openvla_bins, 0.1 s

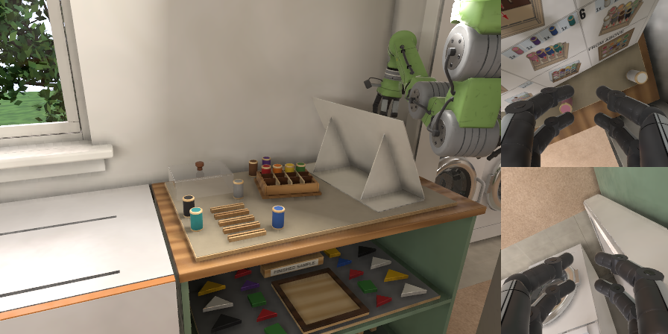R 868 -50 1330, -14 80 58, -99 -14 -4, 24, tips 18 -20 147, 18 20 147, -18 20 147, -18 -20 147. L 454 -157 1232, -11 90 42, 6 -42 91, 25, tips 19 21 146, 18 -20 147, -18 -20 147, -18 20 146. Base. Camera 494, 1 -94 -35

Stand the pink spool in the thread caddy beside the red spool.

128 128 128 128 128 128 47 128 128 128 128 128 128 128 128 128 128 128 128 140 142 125 124 130 130 50 128 128 128 128 128 128 128 128 128 128 128 128 128 128 128
